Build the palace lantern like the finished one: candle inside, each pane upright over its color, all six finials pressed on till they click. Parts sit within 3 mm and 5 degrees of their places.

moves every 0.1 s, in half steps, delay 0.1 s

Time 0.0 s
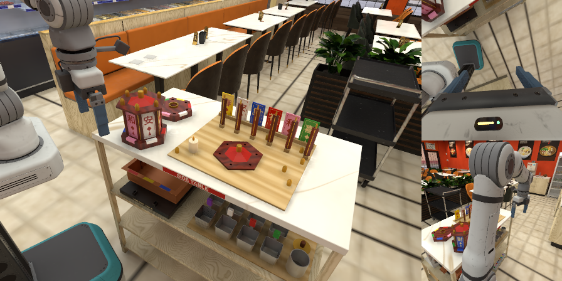C535 R441581373500600500565501424110e360504414

hold
R500494500
R500480500e500482500
R500462500e500464500
R500452500e500456500
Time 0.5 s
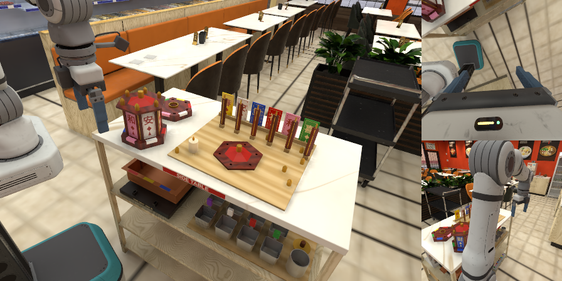C535 R441577373500600500565500424110e360500414

R500454500e500458500
R500460500e500458500
R500472500e503460499
hold
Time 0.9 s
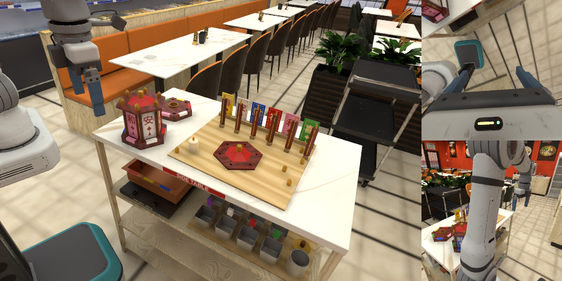C535 R441568373500600500565500424110e360491414

hold
hold
hold
hold
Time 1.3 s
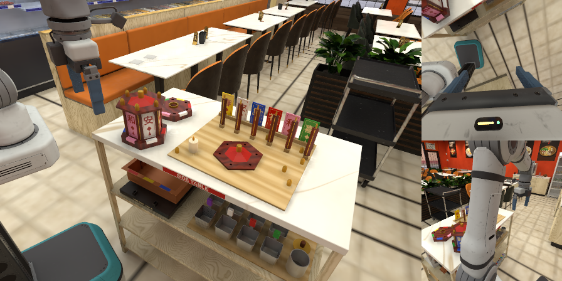C535 R441568373500600500565501424110e360491414

R498496525500500500460
R496492554500500500460
R490490586500500500460
R487488608500500500460
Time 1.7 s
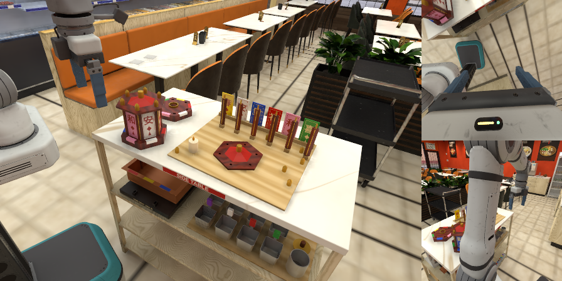C535 R440567383500600500565500424100e356490418

R483488619500500500460
R481488623500500500468
R480486622
R478486620
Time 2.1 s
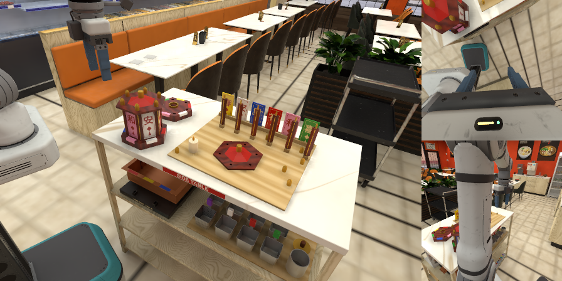C535 R436564409500600499565500424064e346489423

R476488621503502499500
R473488622
R469486621
R468486618
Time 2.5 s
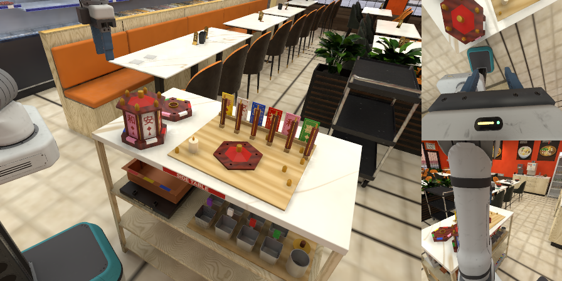C535 R430561435501600499564499423059e339489422

R466488619
R466488619
R464488619
R463488616
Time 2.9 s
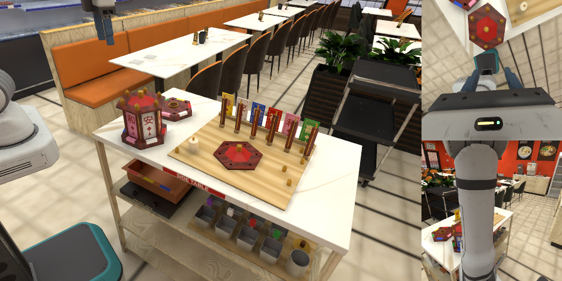C535 R424559457500600499564499423059e338489421

R462488607
R466490594
R475492570
R483496547
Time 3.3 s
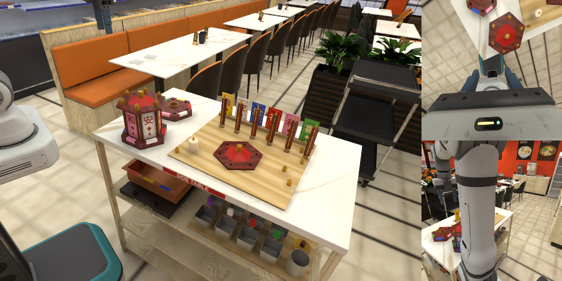C535 R415557480500600499564499423059e343489422

R492498523
hold
R500500500
hold
hold
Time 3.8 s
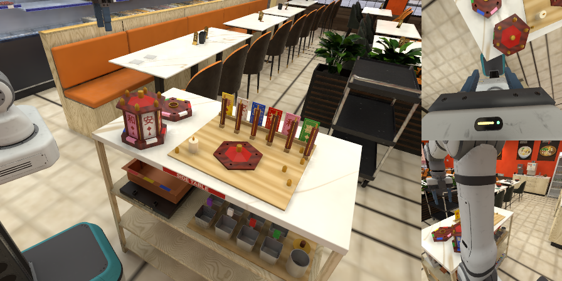C535 R414557483500600500564500423059e343489423

B499500495
B498500487
B497500475
B496500462
R503500499500502500500 B495500450
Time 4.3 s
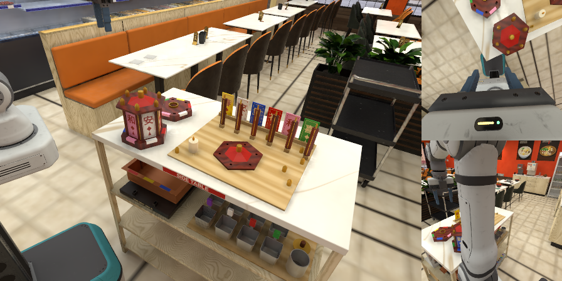C535 R415557481500600500563500422059e343489422

B494500438
B493500426
B492500415
R500500498 B491500406
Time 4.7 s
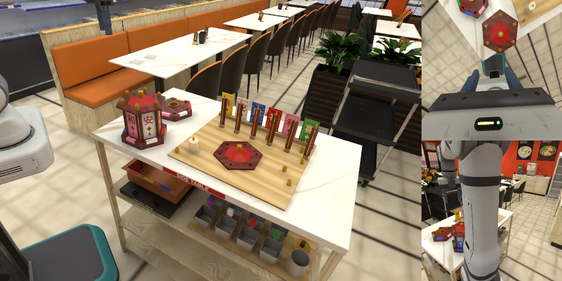C535 R421556467500600500551500414059e342489419

R500500498 B490500398
B490499391
B490499384
B488501380
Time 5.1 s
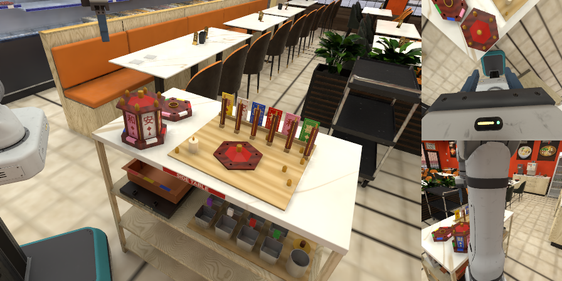C535 R426556449500600500536500407059e340489415

B488500378
B491496382
R509502492 B490498382
B487502386
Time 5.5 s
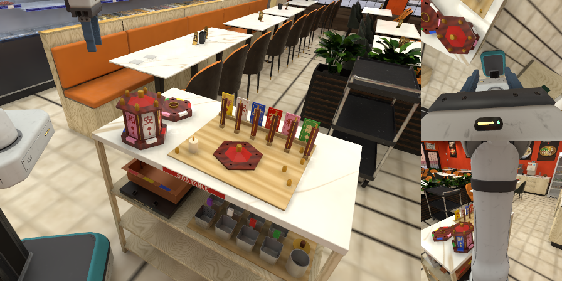C535 R428556422500600500511500401059e337489411

B491497393
B493493402
B491498411
R496498509 B490500417
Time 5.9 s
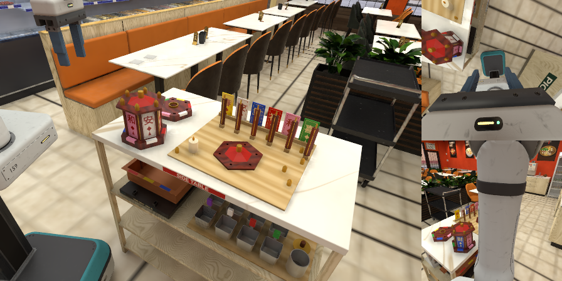C535 R425557391499600501484500401059e332489408

R491494517 B493495430
B493494436
B493497446
R495496516 B494496455
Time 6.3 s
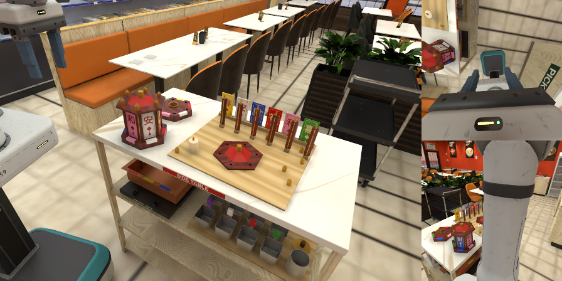C535 R419557378500600500470500405059e329489407

B496494468
hold
B501494482
B507494483
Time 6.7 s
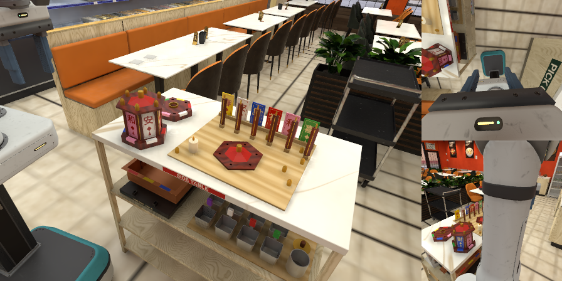C535 R416557374500600500465500406059e329489406

R504500499 B514494483
B520495484
B526495482
B531495481
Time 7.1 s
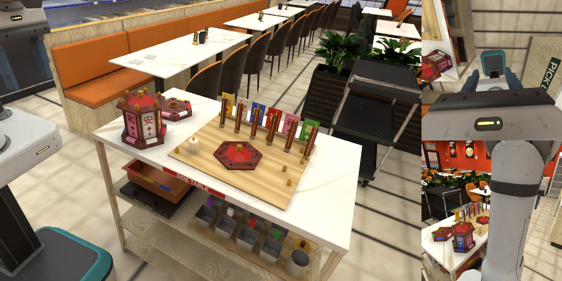C535 R419556366500600500459500409059e333489403

R500502494 B535496479
R500502497 B539496474
B543496467
B547495463
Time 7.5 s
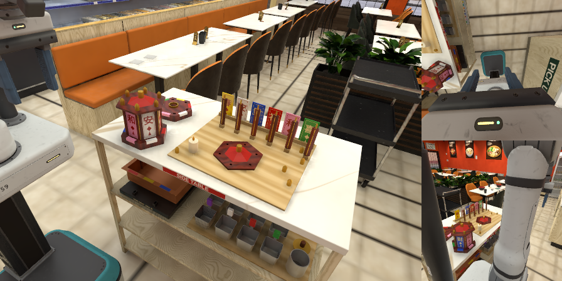C535 R430556350500600500451500413059e351489393

B550495458
B552495454
B553495454
R500500497 B553494454
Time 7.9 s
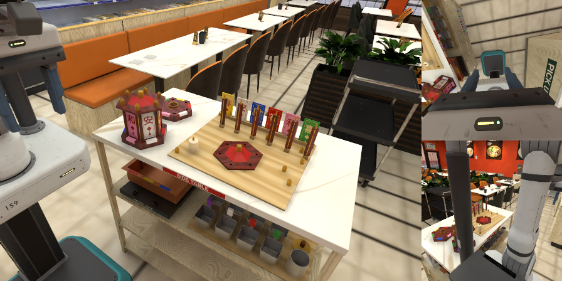C535 R443556328500600500442500419059e369489379

B553494453
B552494456
B551494460
B548493463
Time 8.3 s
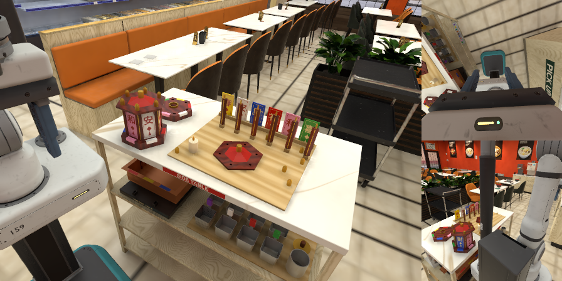C535 R451556305500600500432500427059e382489367

B546493466
B542493470
B539492475
B535492480
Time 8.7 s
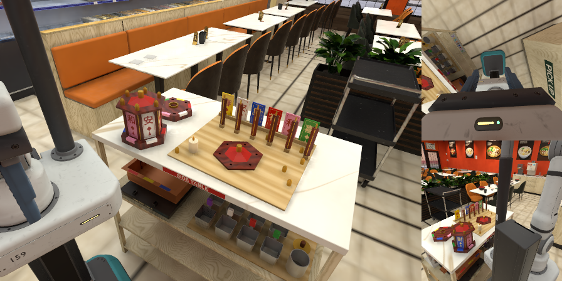C535 R456557279500600500423500436059e398489349

B530492484
R501500503 B525491488
B520491494
B515491500
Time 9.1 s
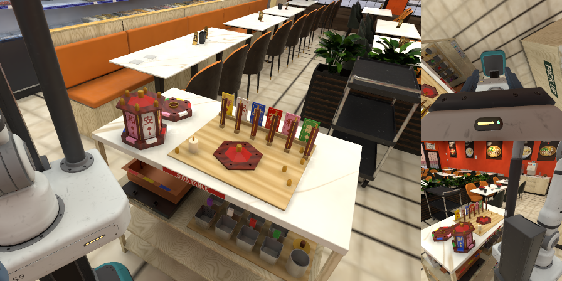C535 R458557267500600500419500441059e403489342

B509490502
hold
hold
hold
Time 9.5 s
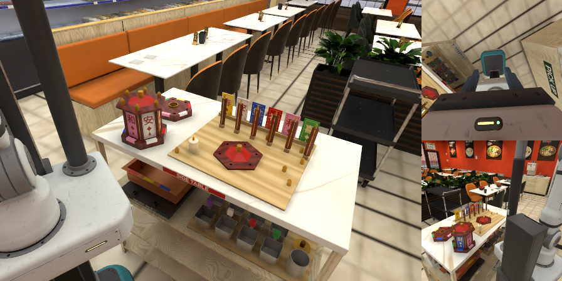C535 R460556265500600500419500442059e405489339

B500500500
B502500505
B508500518
B514500539
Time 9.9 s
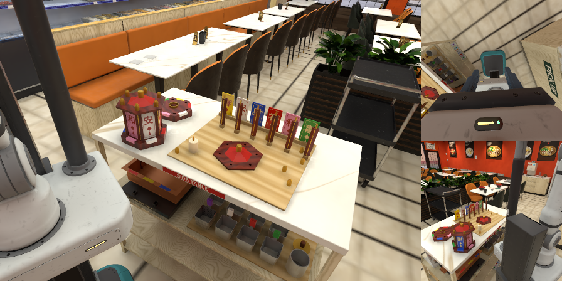C535 R459556265500600500419500442059e405489339

R507504496 B518501561
B521501580
R499498504 B523502592
R504500501 B521503594
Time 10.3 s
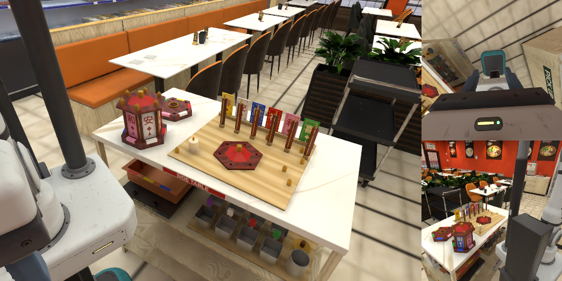C535 R473556267500600500425500433059e412489334

B518502589
B513503575
B509506550
R503502499 B503506531
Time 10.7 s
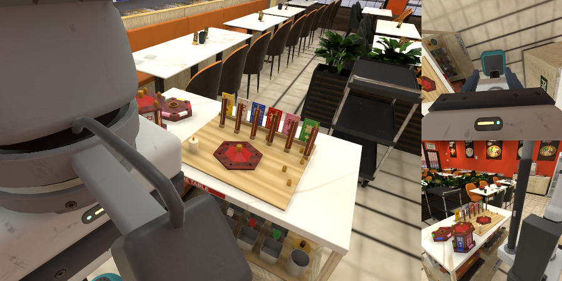C535 R490556275500600500438500422059e417489331

B501506522
R494498498 B502507521
B504507526
B505507532
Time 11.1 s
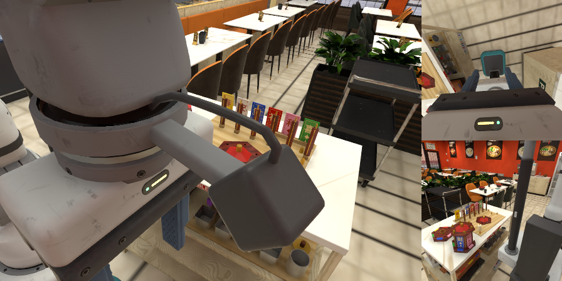C535 R494556278500600500442500419059e418489331

B506507539
B508507545
B509507550
B509507556
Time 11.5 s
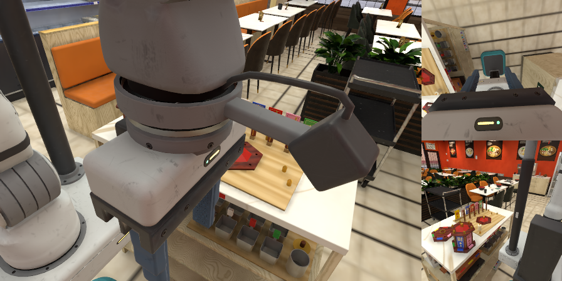C535 R502556286500600500450500413059e422489331

B510508563
R499498501 B512509570
B513509574
B513508579
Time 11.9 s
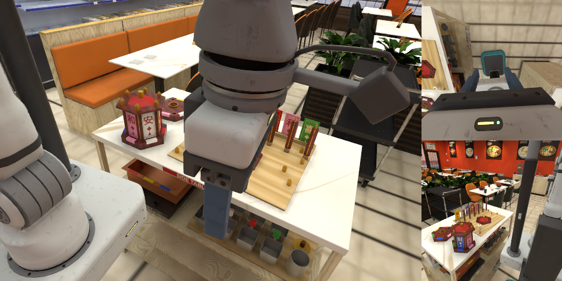C535 R514556299500600500464500407059e427489331

B515509584
R498500501 B517512585
B517510586
B515509589
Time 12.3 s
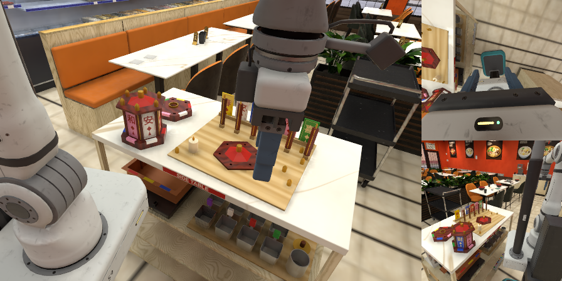C535 R527557322500600499486499401059e435489332

B518512591
B520516588
B518511585
B517510589
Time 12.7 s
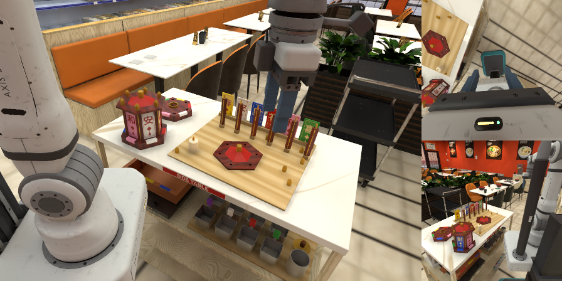C535 R535557351499600499513499401059e442489335

B521516581
B521516579
B519510575
B520512581
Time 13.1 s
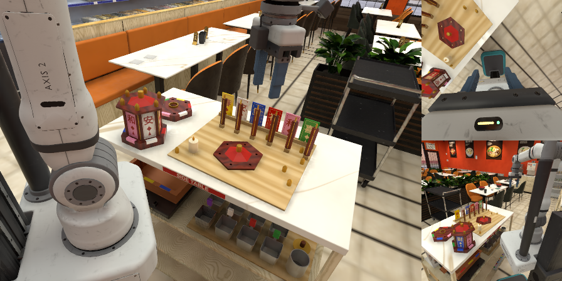C535 R534557378500600499535499406059e447489341

B520516580
B516512579
B513511581
B516517571
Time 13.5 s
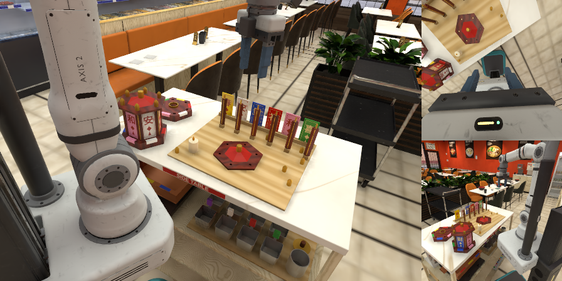C535 R529558403500600499557499418059e454489346

B514518565
B511513559
B510515560
B510519551
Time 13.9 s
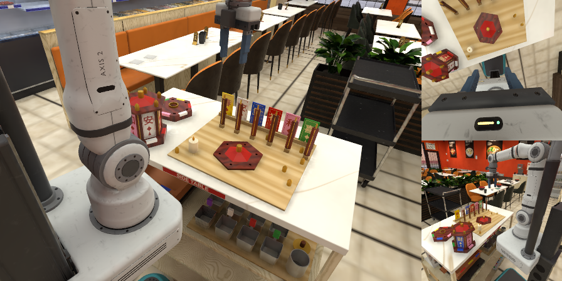C535 R519556423500600500574500433059e458489355

B507517547
R501500498 B505516546
B505518540
B504520534
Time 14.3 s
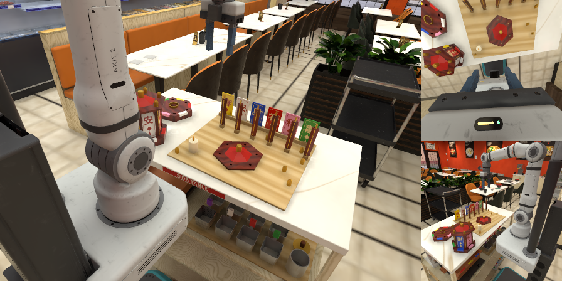C535 R510556436500600500583500444059e459489360

B502519532
B502519527
B501520520
B500520513
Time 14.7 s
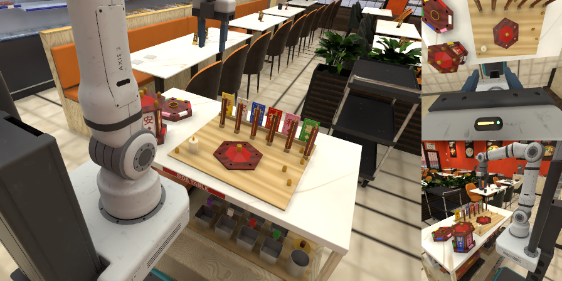C535 R505556443500600500587500450059e460489362

R500500500
hold
hold
hold
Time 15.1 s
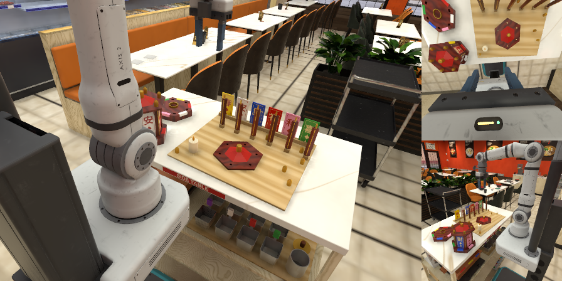C535 R504556443500600500587500451059e460489362

hold
R501500498
hold
hold
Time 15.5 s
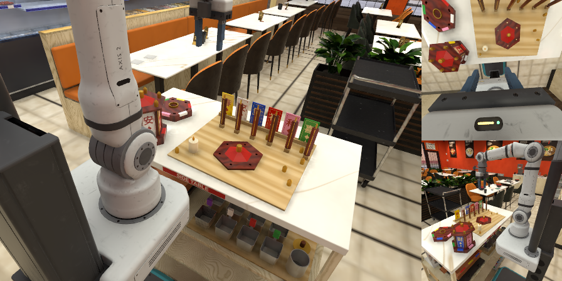C535 R504556443500600500587500451059e460489362

B500500500
hold
hold
hold
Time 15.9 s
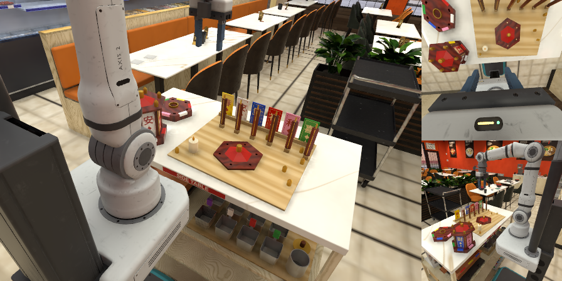C535 R504556443500600500587500451059e459489362

R497514500
R493534502
R489564506
R486594507
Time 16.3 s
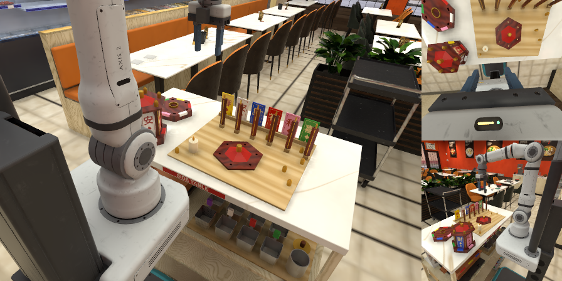C535 R502564444500600500587500451059e460489362

R485612508
R483616507
R483618507
R483618507
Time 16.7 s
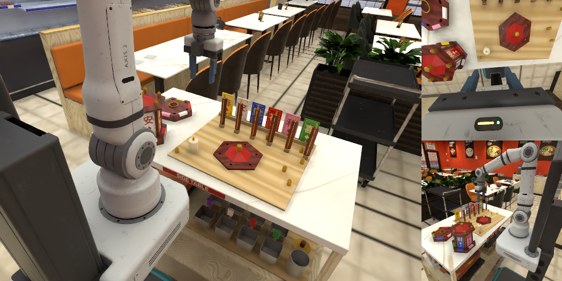C535 R499586445500600500587500451059e462489367

R482618508
R482618508
R483618507
R483616507
